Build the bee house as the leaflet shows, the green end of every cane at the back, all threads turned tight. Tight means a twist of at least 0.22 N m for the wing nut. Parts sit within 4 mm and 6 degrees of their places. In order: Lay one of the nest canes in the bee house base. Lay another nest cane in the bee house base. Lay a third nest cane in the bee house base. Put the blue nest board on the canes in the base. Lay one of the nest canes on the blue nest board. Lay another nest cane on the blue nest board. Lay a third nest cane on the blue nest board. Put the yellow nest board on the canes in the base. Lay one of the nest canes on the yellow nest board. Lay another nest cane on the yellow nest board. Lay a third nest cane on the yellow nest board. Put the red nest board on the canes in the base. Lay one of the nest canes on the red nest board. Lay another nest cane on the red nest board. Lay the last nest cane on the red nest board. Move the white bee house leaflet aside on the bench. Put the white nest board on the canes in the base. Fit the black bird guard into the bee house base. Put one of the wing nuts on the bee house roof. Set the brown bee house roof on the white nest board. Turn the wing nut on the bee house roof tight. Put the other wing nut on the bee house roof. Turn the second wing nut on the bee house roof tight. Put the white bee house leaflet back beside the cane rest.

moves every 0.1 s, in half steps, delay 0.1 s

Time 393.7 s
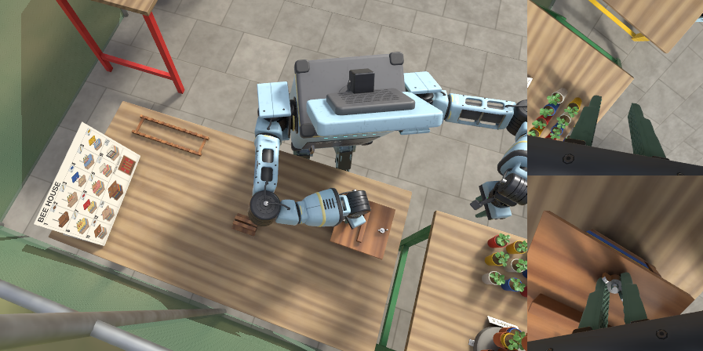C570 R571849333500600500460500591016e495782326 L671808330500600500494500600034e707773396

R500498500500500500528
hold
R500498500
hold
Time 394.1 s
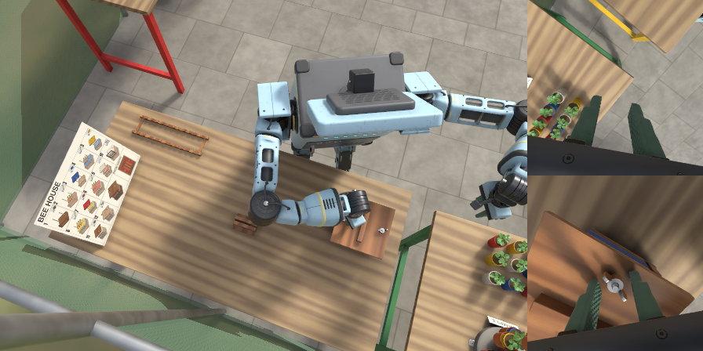C570 R571848333500600500460500592042e495782326 L671808330500600500494500600034e707773396

hold
hold
R500500500500474500500
R500500500500428500500e500496500
R500500500500396500500
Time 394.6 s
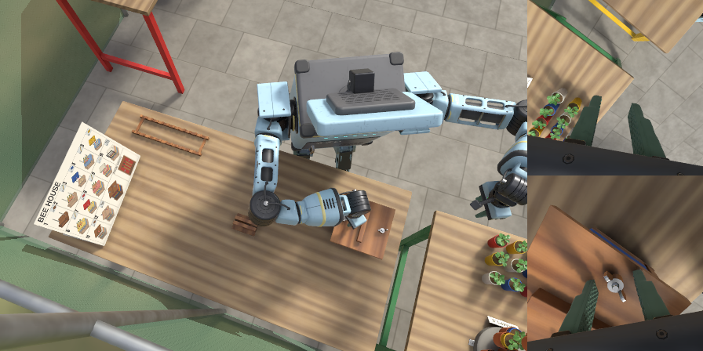C570 R571848333500600500438500578044e495782326 L671808330500600500494500600034e707773396

R500500500500388500500
R500500500500386500500
R500500500500386500500
R500500500502386501500e500498500
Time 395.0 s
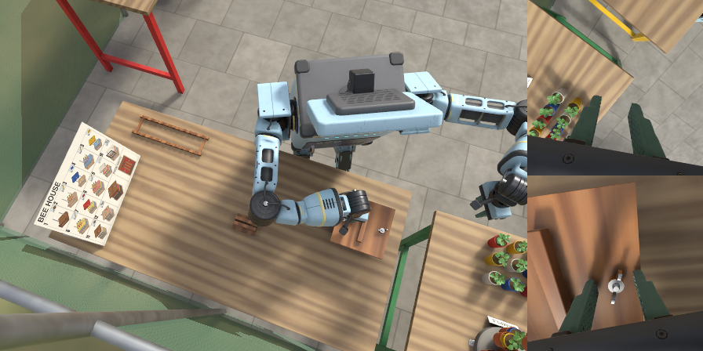C570 R571848333500600500401500514044e494783326 L671808330500600500494500600034e707773396

R500498500502386501500
R500498500500386500500
R500500500501384498500
R500500500500384500500
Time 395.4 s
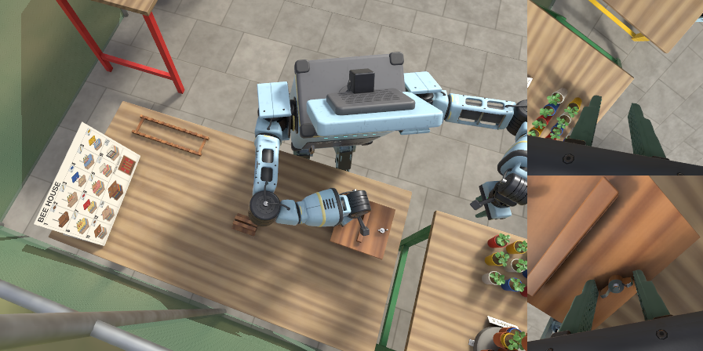C570 R571848333500600500425500434044e495783326 L671808330500600500494500600034e707773396

R500500500500386500500e502496501
R500500500502412501500
R500500500500458500500
hold
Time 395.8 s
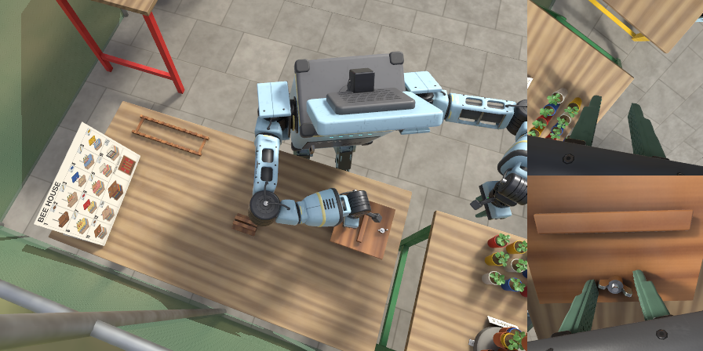C570 R571848333500600500489500401044e495783326 L671808330500600500494500600034e707773396

hold
hold
R500498500500500500460
R500498500500500500460
R500500500500500500465
